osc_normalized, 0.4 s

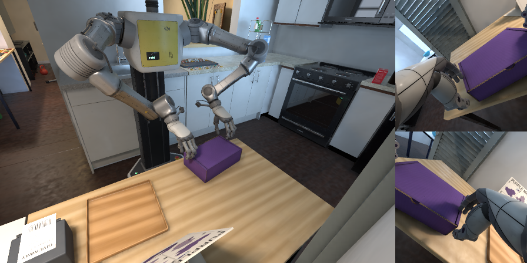R 556 -86 884, 16 2 -99, 98 14 17, 53, tips 13 17 134, 25 86 135, 6 85 136, -11 85 131. L 521 153 884, 16 2 -99, -98 -13 -16, 55, tips 13 -15 134, 24 -87 135, 7 -86 135, -11 -86 131. Base. Camera 1098 -416 1397, -69 49 -53, 55 83 5

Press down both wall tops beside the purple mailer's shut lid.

[0.006, 0.002, -0.008, 0.000, 0.000, 0.000, 0.01, 0.000, 0.000, 0.000, 0.003, -0.003, 0.006, 0.000, 0.000, 0.000, 0.000, 0.000, 0.000, 0.002, 0.003, -0.010, 0.000, 0.000, 0.000, -0.05, 0.000, 0.000, 0.000, 0.000, 0.000, 0.000, 0.000, 0.000, 0.000, 0.000, 0.000, 0.000, 0.000, 0.000, 0.000]
